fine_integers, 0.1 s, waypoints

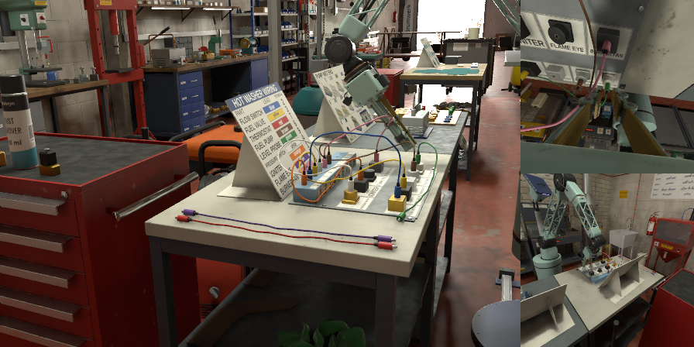R 333 -399 960, -14 60 -79, -97 -23 -1, 26. Base. Camera 1791 189 1315, -75 -59 -28, -61 79 -3
33260,-39940,96012,-20719,16373,7030,2556,0,0,0

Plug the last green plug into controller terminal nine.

33575,-40943,98486,-20696,16392,7139,2556,-36,38,5
